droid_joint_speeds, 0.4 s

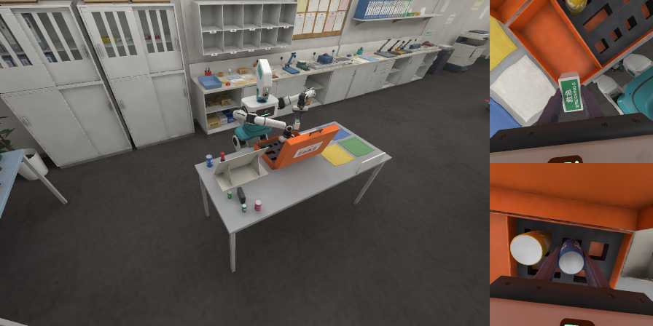R joints 112 8 -111 75 -64 79 -119, 502 -14 99, 0 0 -100, -1 -100 0, 52. L joints 139 67 -106 128 123 -101 32, 299 269 208, 0 0 -100, -50 -87 0, 43. Torso joints 230. Base. Camera 1536 -1000 1228, -64 37 -68, 47 88 3

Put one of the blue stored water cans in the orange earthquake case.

[-0.01, 0.00, -0.01, 0.00, -0.01, -0.01, 0.00, 0.67, 0.00, 0.00, 0.00, 0.00, 0.00, 0.00, 0.00, 0.74, 0.000, 0.000, 0.000, 0.000]
